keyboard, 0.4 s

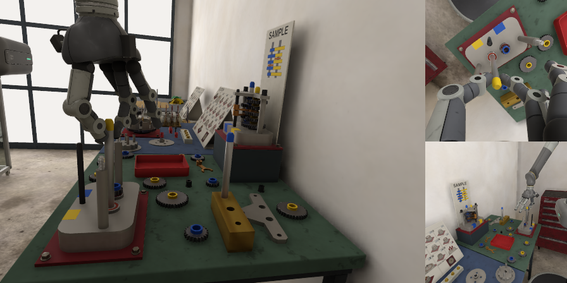R -174 101 433, 4 100 7, 41 -8 91, 9, tips 0 -18 175, 30 96 176, 0 14 177, -30 99 175. Base. Camera 300, 2 25 97, 100 -8 0

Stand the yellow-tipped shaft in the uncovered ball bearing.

> a1 f8 w1 x9 thumb 0 4 -2 middle 0 -6 -4
